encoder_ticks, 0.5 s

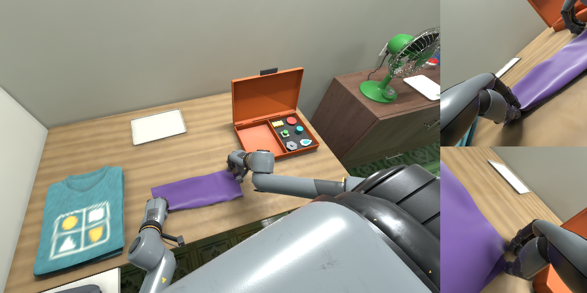R joints -7 54 -42 102 1 -33 56, 444 -286 17, 0 0 -100, 99 10 0, 20, tips 16 26 124, 25 63 124, 6 63 124, -14 63 121. L joints -20 13 -41 94 -45 -23 51, 420 36 26, 30 -10 -95, -90 31 -32, 0, tips 16 -40 125, 24 -54 125, 6 -52 126, -13 -48 121. Torso joints 809. Base. Camera 113 -34 754, 52 -28 -81, -47 -88 0
1965,2657,1575,3214,2065,1668,2688,20,16,26,124,25,63,124,6,63,124,-14,63,121,1825,2196,1584,3120,1540,1790,2624,0,16,-40,125,24,-54,125,6,-52,126,-13,-48,121,809,0,0,2048

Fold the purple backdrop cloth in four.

1961,2653,1577,3209,2058,1672,2688,0,18,43,119,25,55,123,6,58,123,-14,57,121,1825,2196,1584,3120,1540,1790,2624,0,18,-60,118,23,-44,122,6,-45,122,-13,-48,121,809,0,0,2048
